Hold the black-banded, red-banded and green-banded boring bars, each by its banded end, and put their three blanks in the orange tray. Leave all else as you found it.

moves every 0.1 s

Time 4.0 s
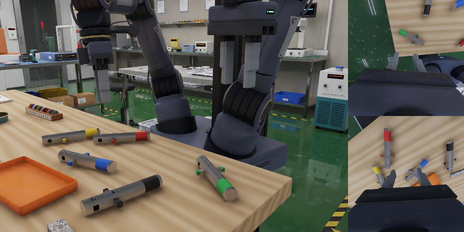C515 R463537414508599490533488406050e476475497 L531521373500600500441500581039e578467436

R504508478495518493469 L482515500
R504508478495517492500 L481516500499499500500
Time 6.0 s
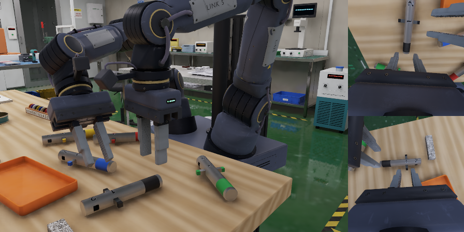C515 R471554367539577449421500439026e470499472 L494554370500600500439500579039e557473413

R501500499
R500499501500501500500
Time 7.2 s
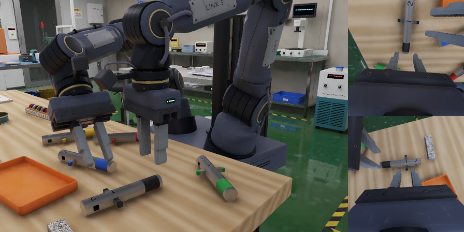C515 R471554367539577449420500440026e470499472 L494554371500600500439500579039e556473413

R505518494 L500522501
R506523493 L500527500
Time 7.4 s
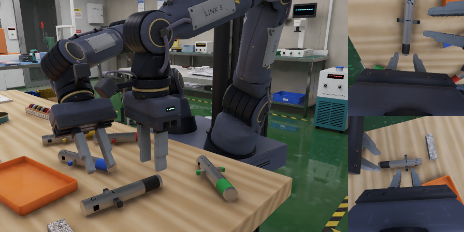C515 R472558366539577449420500440026e470501470 L494558371500600500439500579039e555473412

R505522495 L500525500499501500500
R504518498 L500519501
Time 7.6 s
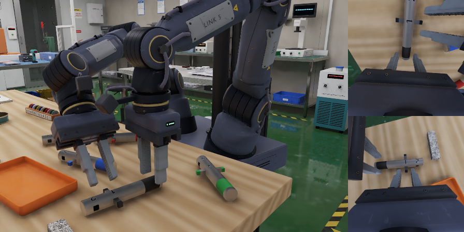C515 R473563364539577449420500440026e470503469 L494564370500600500440500580039e554474410

R502509499 L500511502
R502503500
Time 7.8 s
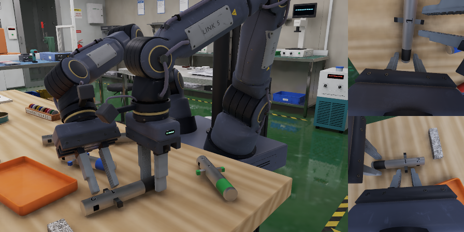C515 R473566364539577449420500440026e470504468 L494567371500600500440500580039e553475410

hold
L500499501
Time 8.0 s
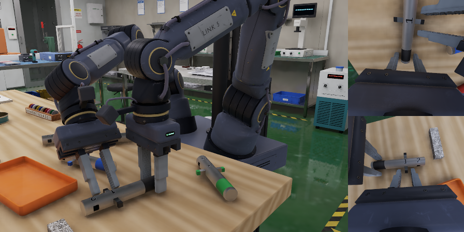C515 R474566363539577449420500440026e470505468 L494567371500600500440500580039e553475410

hold
R500499501500500500474 L500499501500500500460
hold
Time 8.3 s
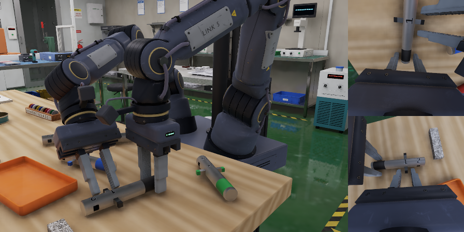C515 R474566363539577449420500440026e470505468 L494567371500600500440500580039e553475410

R500499502
hold
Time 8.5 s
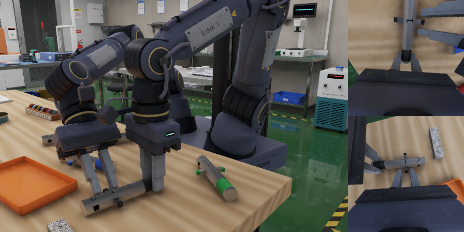C515 R474566363539577449420500440013e470505468 L494567370500600500440500580025e553475410

hold
hold
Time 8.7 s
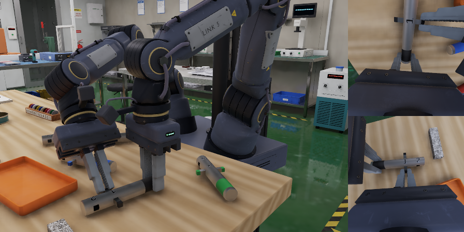C515 R473566363539577449420500440007e470505468 L494567371500600500440500580025e553475410

hold
R499499504
R496499508
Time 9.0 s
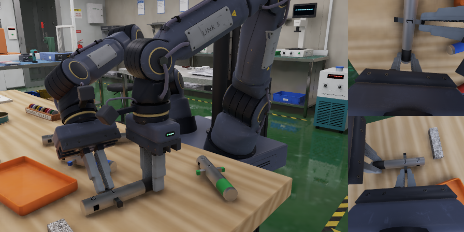C515 R473566364539577449420500440007e470504468 L494567371500600500440500580025e553475410

R491499514
R488499518
